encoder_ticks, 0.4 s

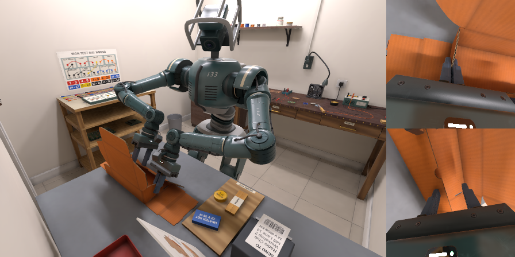R joints 78 26 -98 112 -137 80 1, 467 -45 66, 52 3 -85, 85 4 52, 50. L joints 68 34 -92 110 -146 78 -95, 494 103 34, 56 1 -83, 2 -100 1, 2. Torso joints 427. Base. Camera 788 576 551, -65 -62 -44, -69 73 0
2939,2345,929,3328,490,2962,2054,50,2820,2439,1002,3304,383,2934,966,2,427,0,0,2048

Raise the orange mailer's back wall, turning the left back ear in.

2981,2359,1006,3345,741,3023,1981,46,2817,2437,1000,3291,393,2922,956,0,427,0,0,2048
